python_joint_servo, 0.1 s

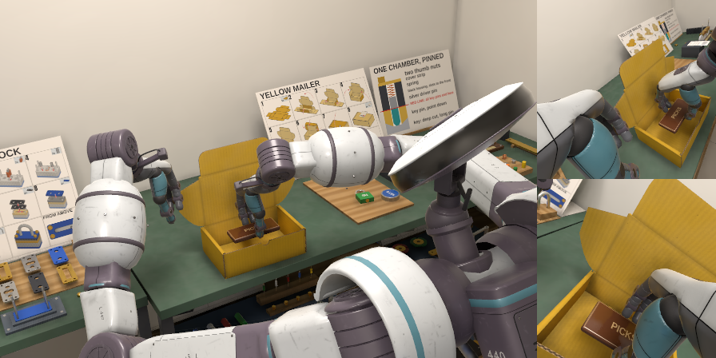R joints 117 24 -83 101 51 -88 77, 785 61 972, 0 -1 -100, 100 -4 0, 49, tips 21 23 153, 30 91 154, 6 92 154. L joints 89 43 -23 95 78 -95 6, 777 273 1087, -14 -22 -97, -84 54 0, 36, tips 21 -30 153, 30 -86 155, 6 -86 155. Torso joints 380. Base. Camera -561 690 1849, 80 -40 -45, -47 -88 -5
right.servo_j([2.035, 0.420, -1.444, 1.764, 0.887, -1.545, 1.343])
right.gripper.move(0.049)
right.move_thumb(0.021, 0.023, 0.153)
right.move_index(0.030, 0.091, 0.154)
right.move_middle(0.006, 0.092, 0.154)
left.servo_j([1.550, 0.750, -0.404, 1.654, 1.367, -1.651, 0.104])
left.gripper.move(0.036)
left.move_thumb(0.021, -0.030, 0.153)
left.move_index(0.030, -0.086, 0.155)
left.move_middle(0.006, -0.086, 0.155)
torso.move(0.380)
base.move(0.000, 0.000, 0.000)

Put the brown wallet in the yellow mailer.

right.servo_j([1.980, 0.421, -1.481, 1.748, 0.826, -1.484, 1.364])
right.gripper.move(0.034)
right.move_thumb(0.024, 0.052, 0.147)
right.move_index(0.030, 0.073, 0.150)
right.move_middle(0.006, 0.082, 0.151)
left.servo_j([1.548, 0.751, -0.402, 1.656, 1.368, -1.650, 0.105])
